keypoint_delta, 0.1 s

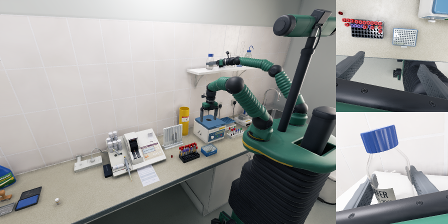R 392 196 1574, -83 14 53, 54 0 84, 67. L 318 570 1118, 0 100 0, 95 0 30, 110. Base. Camera 1787, 0 41 91, 100 1 0

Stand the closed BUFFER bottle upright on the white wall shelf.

R500507500505499508497499494 L501499499 B500500500
